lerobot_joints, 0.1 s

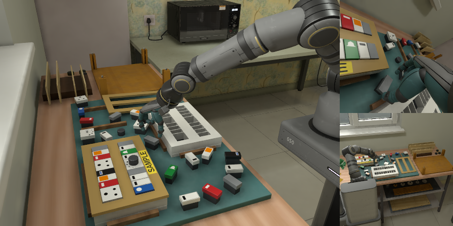R joints -17 48 -48 95 22 21 28, 543 -220 876, 0 0 -100, 55 -84 0, 34, tips 13 8 104, 13 71 105, 5 37 62. Torso joints 539. Base. Camera 755 488 1321, -32 -83 -46, -93 36 0
{"j1.pos": -17.5, "j2.pos": 48.3, "j3.pos": -47.8, "j4.pos": 95.0, "j5.pos": 21.7, "j6.pos": 20.9, "j7.pos": 27.9, "grip.pos": 42, "thumb_x.pos": 12.7, "thumb_y.pos": 7.7, "thumb_z.pos": 104.3, "index_x.pos": 12.5, "index_y.pos": 71.0, "index_z.pos": 105.2, "middle_x.pos": 5.0, "middle_y.pos": 36.6, "middle_z.pos": 62.3, "t1.pos": 538.9, "forward.pos": 0.0, "left.pos": 0.0, "turn_left.pos": 0.0}

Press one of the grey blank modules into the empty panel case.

{"j1.pos": -16.5, "j2.pos": 50.2, "j3.pos": -46.2, "j4.pos": 95.1, "j5.pos": 22.5, "j6.pos": 18.7, "j7.pos": 28.1, "grip.pos": 42, "thumb_x.pos": 12.3, "thumb_y.pos": 7.6, "thumb_z.pos": 104.7, "index_x.pos": 12.5, "index_y.pos": 71.2, "index_z.pos": 105.2, "middle_x.pos": 5.0, "middle_y.pos": 36.5, "middle_z.pos": 61.6, "t1.pos": 538.9, "forward.pos": 0.0, "left.pos": 0.0, "turn_left.pos": 0.0}
